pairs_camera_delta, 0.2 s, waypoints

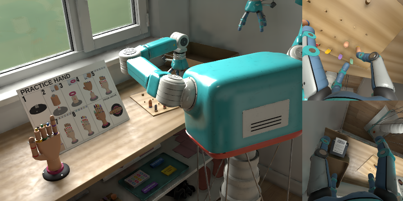R 498 -365 1661, 7 89 46, -93 22 -28, 126, tips 0 -73 123, 72 0 123, 0 72 123, -72 0 123. L 144 -94 1684, 6 89 45, -21 -43 88, 28, tips 0 21 123, 96 0 108, 0 -20 123, -96 0 108. Base. Camera 797, -7 -89 -46

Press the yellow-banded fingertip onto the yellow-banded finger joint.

R: position x=+0 y=+0 z=+0 | L: position x=+13 y=+10 z=+20 rotation rx=+0.2 ry=+0.5 rz=+0.1 grip=+1 thumb thumb_x=+0 thumb_y=-1 thumb_z=+0 index index_x=-1 index_y=+0 index_z=+1 middle middle_x=+0 middle_y=+0 middle_z=+0 ring ring_x=+0 ring_y=+0 ring_z=+0
